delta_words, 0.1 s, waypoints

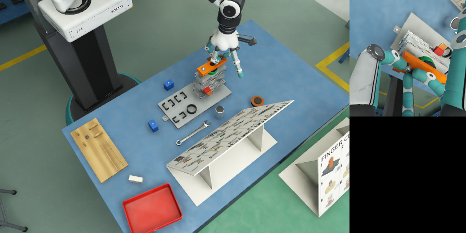R 178 830 727, 0 100 0, -96 0 -29, 16, tips 0 -17 133, 110 -36 132, 9 13 132, -9 13 133, -109 -35 132. Base. Camera 1025, 0 87 49, 100 0 0

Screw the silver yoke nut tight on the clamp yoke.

R down 1 ccw 36 open 1t500500500i504499496m501501500r500500500l498499498 B499500500
